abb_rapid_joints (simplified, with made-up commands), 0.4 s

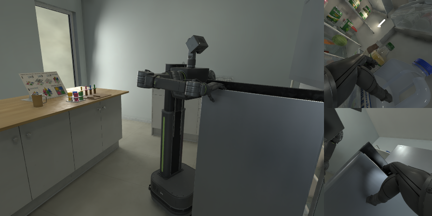R joints 116 80 -119 100 -1 64 88, 447 -251 1124, 10 73 -68, 9 67 73, 62, tips 13 2 105, 18 77 105, 3 77 105, -11 77 102, -24 80 90. L joints 16 0 -34 51 -16 28 114, 536 -72 744, 21 -98 0, -98 -21 0, 81, tips 13 9 103, 18 -88 104, 3 -88 105, -10 -88 102, -24 -87 86. Torso joints 712. Base. Camera 974 -1131 1305, -71 65 -26, 67 74 3
T_ROB_R: MoveAbsJ [116.2,80.1,-119.0,99.8,-0.9,63.7,88.1], v10, fine, tool0;
T_ROB_R: g_MoveTo 62.0;
T_ROB_R: Set_thumb [12.5,2.2,104.7];
T_ROB_R: Set_index [17.7,76.5,105.1];
T_ROB_R: Set_middle [3.4,77.1,105.4];
T_ROB_R: Set_ring [-10.5,77.2,102.0];
T_ROB_R: Set_little [-23.7,80.1,89.8];
T_ROB_L: MoveAbsJ [16.5,0.3,-34.4,50.6,-15.8,28.0,113.6], v10, fine, tool0;
T_ROB_L: g_MoveTo 80.6;
T_ROB_L: Set_thumb [12.8,9.0,103.4];
T_ROB_L: Set_index [17.6,-87.5,104.4];
T_ROB_L: Set_middle [3.4,-87.9,105.2];
T_ROB_L: Set_ring [-10.4,-88.0,102.2];
T_ROB_L: Set_little [-23.6,-86.9,85.7];
Set_torso [711.6];
Set_base [0.0,0.0,0.0];

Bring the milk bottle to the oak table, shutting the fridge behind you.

T_ROB_R: MoveAbsJ [116.1,80.1,-119.1,99.8,-0.9,63.7,88.2], v10, fine, tool0;
T_ROB_R: g_MoveTo 62.6;
T_ROB_R: Set_thumb [12.7,1.6,104.0];
T_ROB_R: Set_index [17.8,76.8,105.1];
T_ROB_R: Set_middle [3.4,77.3,105.9];
T_ROB_R: Set_ring [-10.5,77.0,102.0];
T_ROB_R: Set_little [-24.8,81.6,89.0];
T_ROB_L: MoveAbsJ [18.5,-3.3,-34.1,45.9,-15.1,28.7,110.9], v60, fine, tool0;
T_ROB_L: g_MoveTo 70.0;
T_ROB_L: Set_thumb [12.9,2.3,104.6];
T_ROB_L: Set_index [17.7,-79.5,105.4];
T_ROB_L: Set_middle [3.4,-82.6,105.2];
T_ROB_L: Set_ring [-10.4,-82.6,102.2];
T_ROB_L: Set_little [-22.7,-67.5,91.7];
